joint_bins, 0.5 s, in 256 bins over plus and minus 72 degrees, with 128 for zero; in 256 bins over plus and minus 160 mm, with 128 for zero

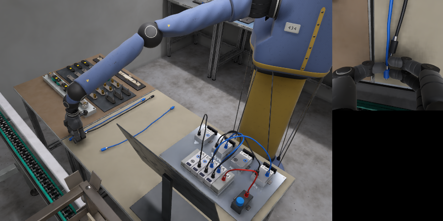R joints 76 56 -127 29 -51 28 16, 694 -1027 6, 1 -15 -99, 45 88 -13, 5, tips 0 -15 159, 15 10 160, -15 14 160. Torso joints 871. Base. Camera 1529 -246 1087, -73 -23 -65, -31 95 2

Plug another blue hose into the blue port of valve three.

128 128 128 128 128 128 128 0 128 131 127 128 124 127 128 126 126 128 128 128 128
